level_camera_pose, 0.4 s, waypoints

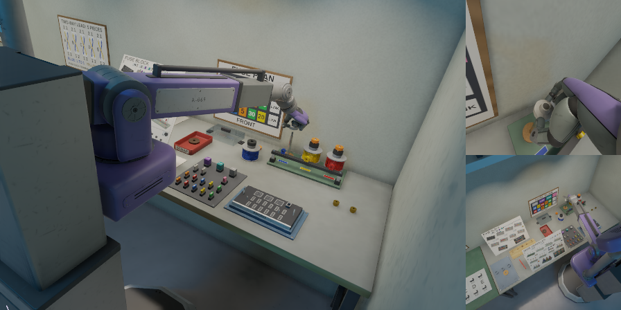R 308 508 1168, -4 94 34, 99 0 13, 14, tips 17 24 104, 17 72 105, 7 32 70, -8 29 64, -17 31 56. Base. Camera 656, 5 49 87, 100 -10 0
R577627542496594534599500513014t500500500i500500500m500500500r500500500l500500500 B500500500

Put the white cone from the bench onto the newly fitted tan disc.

R577647542496594534599500513000t501507498i501493498m500500501r500500499l500500501
